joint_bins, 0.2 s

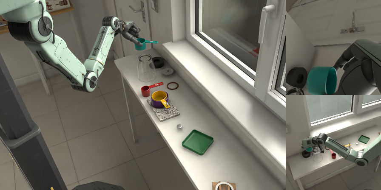R joints -25 20 98 -10 -67 -43, 708 234 217, 52 -37 -77, 59 81 1, 39, tips 20 17 149, 20 96 150, 8 54 76, -14 52 68. Torso joints 729. Base. Camera -228 -990 1064, 46 62 -63, 74 -66 -11

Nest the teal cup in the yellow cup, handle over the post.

132 115 153 107 110 149 53 128 128 128 128 128 128 128 128 128 128 128 128 128 128 128 128
